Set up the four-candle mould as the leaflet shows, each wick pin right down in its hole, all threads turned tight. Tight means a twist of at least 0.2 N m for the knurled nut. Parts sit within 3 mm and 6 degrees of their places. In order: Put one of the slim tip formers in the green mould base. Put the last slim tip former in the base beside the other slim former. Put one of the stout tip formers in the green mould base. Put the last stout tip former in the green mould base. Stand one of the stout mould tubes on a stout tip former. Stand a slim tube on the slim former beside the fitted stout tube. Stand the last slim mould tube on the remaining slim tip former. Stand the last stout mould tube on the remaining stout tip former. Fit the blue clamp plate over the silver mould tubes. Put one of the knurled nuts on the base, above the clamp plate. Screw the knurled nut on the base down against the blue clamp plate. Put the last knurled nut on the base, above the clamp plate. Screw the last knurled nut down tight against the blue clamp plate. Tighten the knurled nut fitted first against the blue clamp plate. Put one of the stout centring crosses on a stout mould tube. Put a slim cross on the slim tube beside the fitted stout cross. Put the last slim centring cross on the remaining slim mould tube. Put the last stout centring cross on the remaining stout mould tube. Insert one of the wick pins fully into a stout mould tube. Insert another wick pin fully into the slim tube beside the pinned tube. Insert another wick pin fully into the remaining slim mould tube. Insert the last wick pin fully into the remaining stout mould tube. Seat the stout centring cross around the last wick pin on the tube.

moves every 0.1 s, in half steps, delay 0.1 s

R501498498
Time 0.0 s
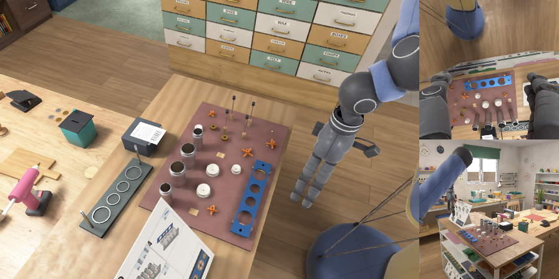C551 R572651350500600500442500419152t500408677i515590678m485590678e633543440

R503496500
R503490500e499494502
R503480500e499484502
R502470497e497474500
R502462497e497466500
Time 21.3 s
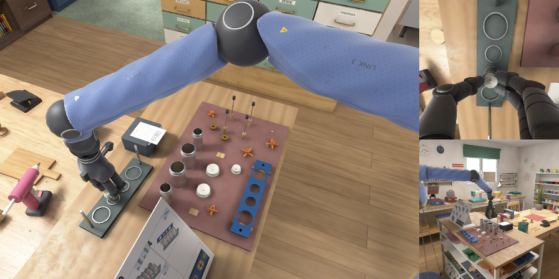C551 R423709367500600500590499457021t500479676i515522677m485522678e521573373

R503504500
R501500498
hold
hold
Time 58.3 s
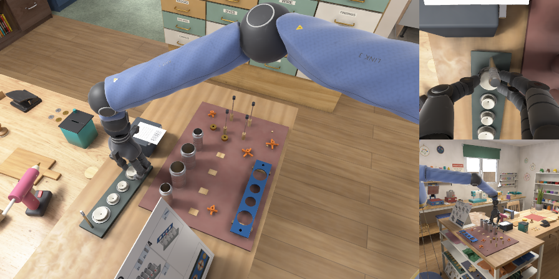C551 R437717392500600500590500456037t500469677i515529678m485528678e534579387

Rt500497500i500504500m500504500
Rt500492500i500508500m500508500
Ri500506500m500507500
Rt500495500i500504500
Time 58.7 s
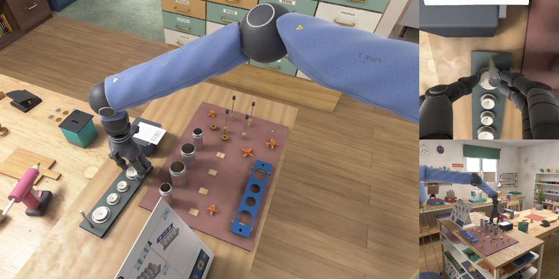C551 R437717392500600500590500456049t500463677i515536678m485534678e534579387

Ri500502500
Rm500501500
Rm500501500
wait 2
R500480497t500492500i500508500m500508500
R502458497t500490500i500510500m500510500
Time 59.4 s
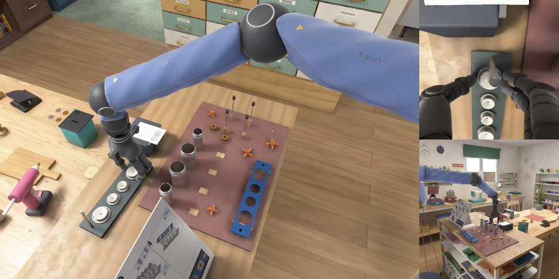C551 R437716392500600500590500456056t500460677i515539678m485538678e534578387

R504428498
R509406494
R518386493
R533380493
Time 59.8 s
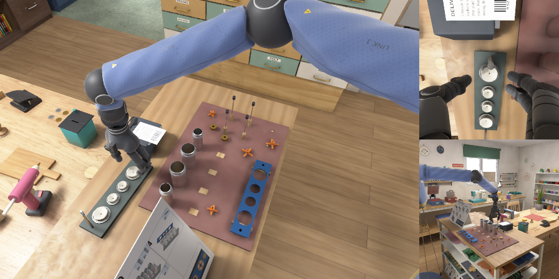C551 R438700392500600500590500456074t500451677i515548678m485547678e540566393

R550388490
R564404485e557434538
R572430484
R568454483
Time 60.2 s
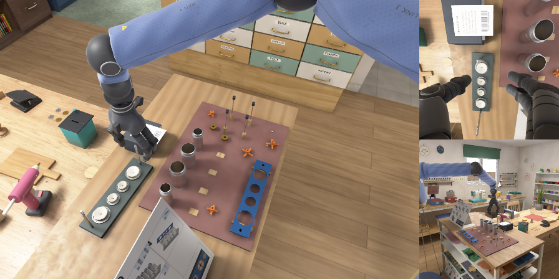C551 R449679390499600501590501456075t500451677i515548678m485548678e553551402

R559474485
R555486487
R566494485
R580500483
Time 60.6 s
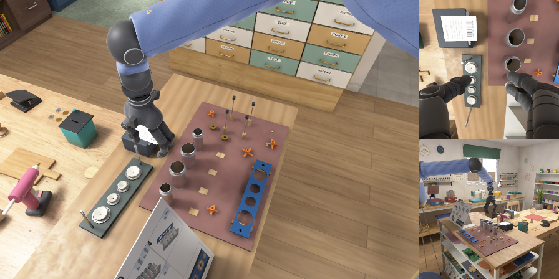C551 R462674388500600500590501456075t500451677i515548678m485548678e564548408

R578514483498498499500
R564530485
R538550489
R518560493e496536502
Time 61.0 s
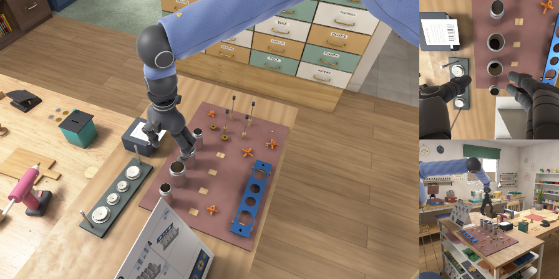C551 R477678386500600500590500457075t500451677i515548678m485548678e573552413

R505552494
R501530496
R502516497
hold
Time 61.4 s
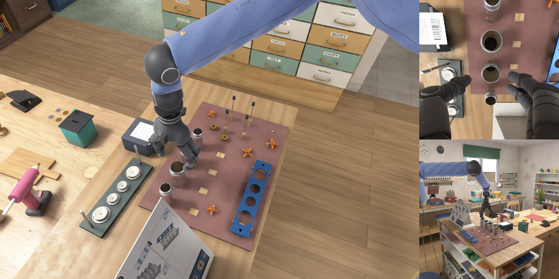C551 R478688385501600499590499457075t500451677i515548678m485548678e572556413

hold
hold
hold
hold
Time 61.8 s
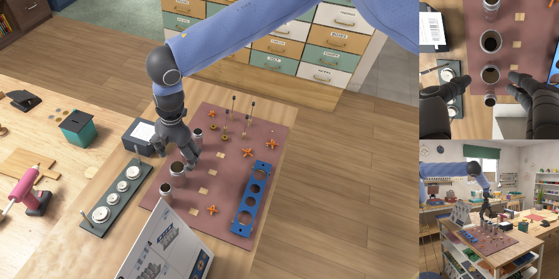C551 R479688385500600500590500457075t500451677i515548678m485548678e572556413

hold
hold
R500498497
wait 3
R502512494
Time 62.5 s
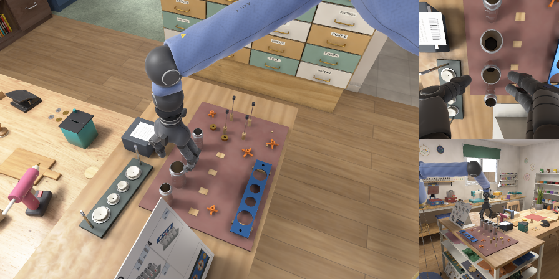C551 R478689385500600500590500457075t500451677i515548678m485548678e572556413

R503528492
R503542492500502500500
R502548494
R501550496
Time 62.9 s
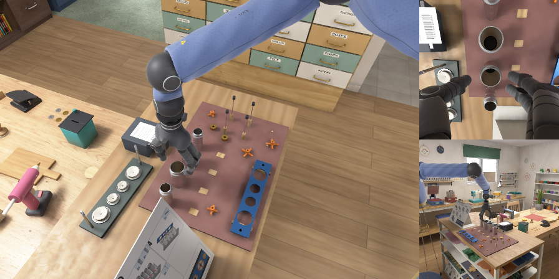C551 R479696384500600499590499456075t500451677i515548678m485548678e571562413

R501544496502500501500
R501530496
R501520496
hold
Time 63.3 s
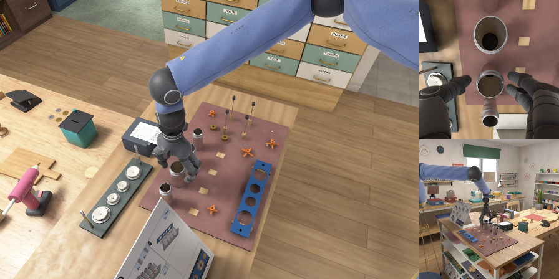C551 R479704384500600500590500456075t500451677i515548678m485548678e570567412

hold
hold
hold
Rt500504500i500496500m500496500
Rt500512500i500488500m500488500
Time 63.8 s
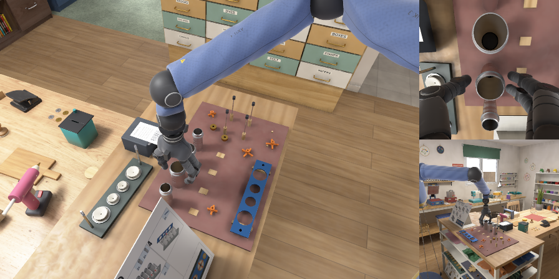C551 R479705384500600500590500456074t500451677i515548678m485548678e570567412

Rt500512500i500488500m500488500
R501498498t500512500i500488500m500488500
Rt500512500i500488500m500488500
Rt500503499i500498500m500498500
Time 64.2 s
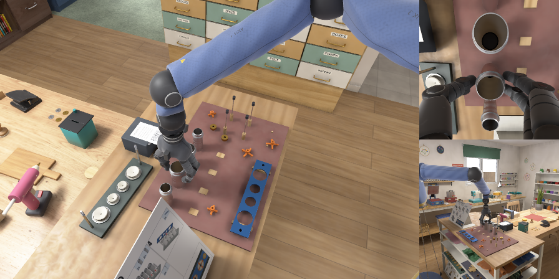C551 R479705384500600500590500456047t500465677i515534678m485534678e570567412

Rt500509497i500494498m500495498
Rt500516495i500488497m500489497
Rt500519494i500485496m500486496
hold
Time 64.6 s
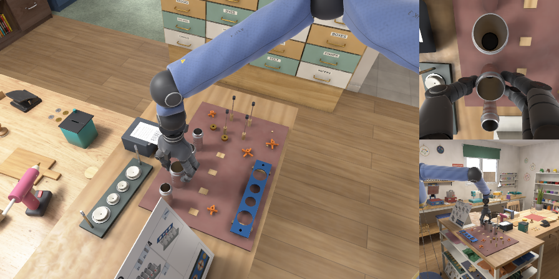C551 R479705384500600500590500456040t500469676i515532678m485531677e570567412

Rt500519494i500484496m500485496
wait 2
R500478497
R498458496e499476502
R493430492e500458503
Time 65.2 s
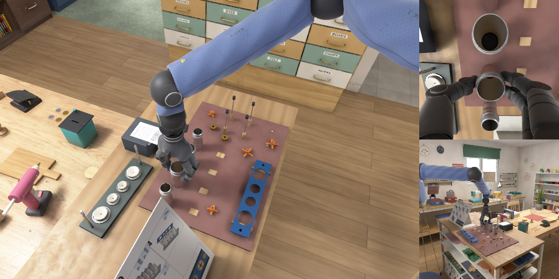C551 R479703385500600500590500456040t500469676i515532678m485531677e571565413

R487412488
R467402480
R450406470
R427414457
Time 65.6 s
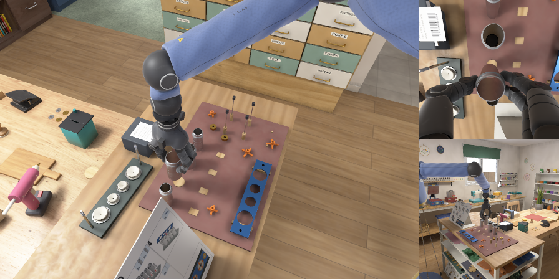C551 R472683381499600500590501456040t500469676i515532678m485531677e567554411

R412428454500500497500e421462453
R409448448e413476446
R413460452e420484447
R432474461e433478452
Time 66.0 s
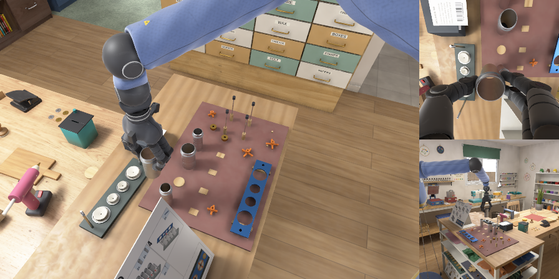C551 R456672372501600499590499456040t500469676i515532678m485531677e551547400

R450486470e447474457
R449486471e447484457
R443492467
R421498455
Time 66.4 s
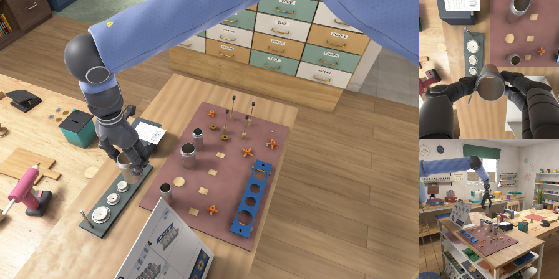C551 R444669366501600499590499456040t500469676i515532678m485531677e539544391

R407506447
R407524447
R421540455503500500500
R443562467
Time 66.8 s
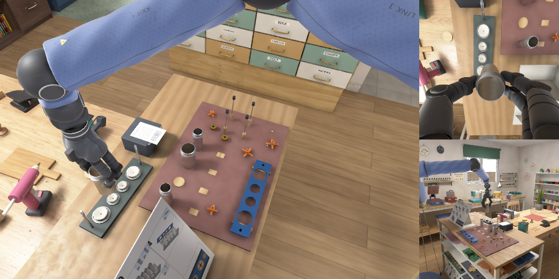C551 R425673356502600499590498456040t500469676i515532678m485531677e522550374

R462576477
R481582488
R494574495
R500552497
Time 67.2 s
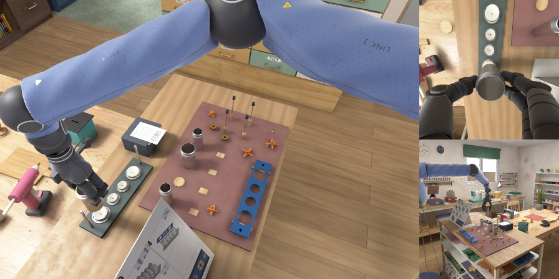C551 R417689352502600500590498456040t500469676i515532678m485531677e516562367

R501532498
R501514498
hold
hold
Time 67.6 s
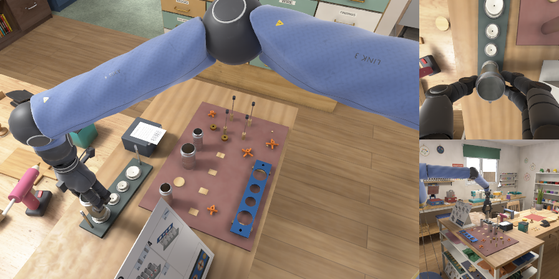C551 R417696352502600500590499456040t500469676i515532678m485531677e516566366

hold
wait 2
R502498497
hold
R501498498
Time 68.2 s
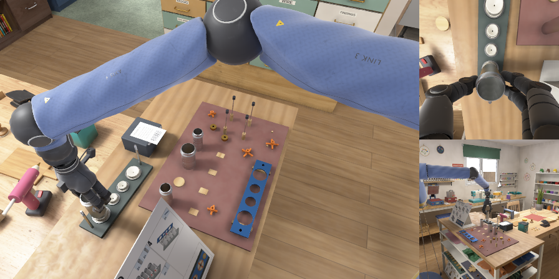C551 R417696352501600500590499456040t500469676i515532678m485531677e516566367

hold
hold
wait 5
R502508497
R504520495
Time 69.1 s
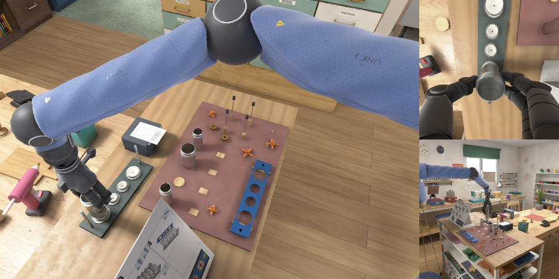C551 R417696352501600500590499456040t500469676i515532678m485531677e516566367

R504528495
R502526497500500500500
R501518498
R500512497
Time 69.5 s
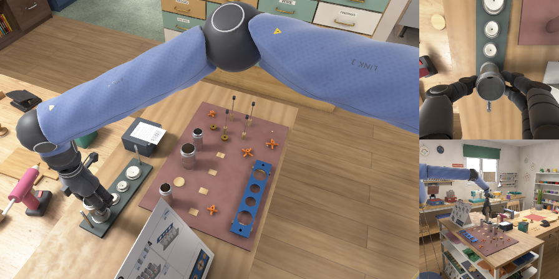C551 R418702352502600500590498456040t500469676i515532678m485531677e515570366

R500506497
hold
hold
hold
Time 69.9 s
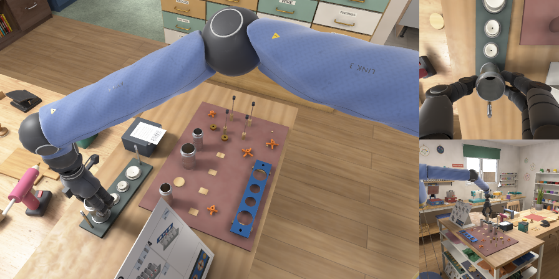C551 R418703352502600500590499456043t500467676i515533678m485532678e515571365

hold
Rt500509498i500492498m500492498
Rt500499500i500499500m500499500
Rt500499500i500501500m500501500
Rt500498500i500503500m500503500
Rt500497500i500504500m500504500
Rt500491500i500508500m500508500
Rt500486500i500512500m500512500
hold
